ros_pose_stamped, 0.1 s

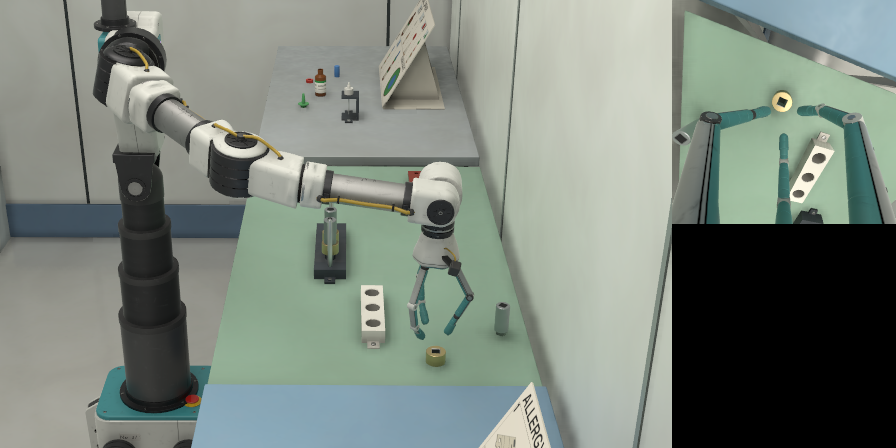R 628 -491 66, -1 0 -100, -98 20 1, 47, tips 0 -30 199, 26 15 200, -26 15 199. Base. Camera 444 -2167 1109, 0 90 -44, 100 0 0
pose: {position: {x: 0.6282, y: -0.4908, z: 0.0664}, orientation: {x: 0.632, y: -0.775, z: -0.006, w: 0.003}}
gripper: {position: 0.0468}
thumb: {thumb_x: 0.0000, thumb_y: -0.0296, thumb_z: 0.1994}
index: {index_x: 0.0257, index_y: 0.0150, index_z: 0.1995}
middle: {middle_x: -0.0262, middle_y: 0.0148, middle_z: 0.1992}
base: {forward: 0.0000, left: 0.0000, turn_left: 0.000}

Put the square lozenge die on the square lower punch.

pose: {position: {x: 0.6369, y: -0.5074, z: 0.0491}, orientation: {x: 0.630, y: -0.777, z: 0.000, w: 0.002}}
gripper: {position: 0.0469}
index: {index_x: 0.0257, index_y: 0.0151, index_z: 0.1995}
middle: {middle_x: -0.0262, middle_y: 0.0149, middle_z: 0.1991}
base: {forward: 0.0001, left: 0.0000, turn_left: 0.000}
